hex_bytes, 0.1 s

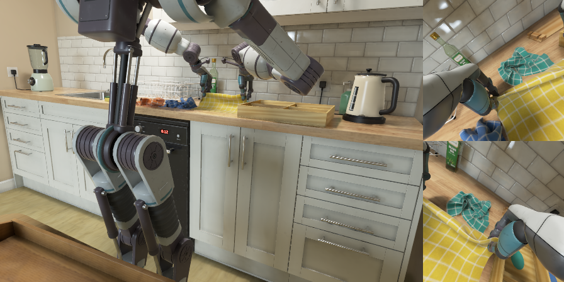R 185 139 1500, 1 100 -1, 48 0 88, 0, tips 22 42 153, 30 59 154, 5 57 152. L -34 138 1621, -1 100 1, -47 1 -88, 0, tips 22 -48 152, 33 -67 154, 6 -63 153. Base. Camera 1128, 1 25 97, 100 -3 0

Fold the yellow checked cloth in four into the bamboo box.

80180D7D4800800800FFF8008008008008008008008008008007FF7D4800800800FFF800800800800800800800800800800800800
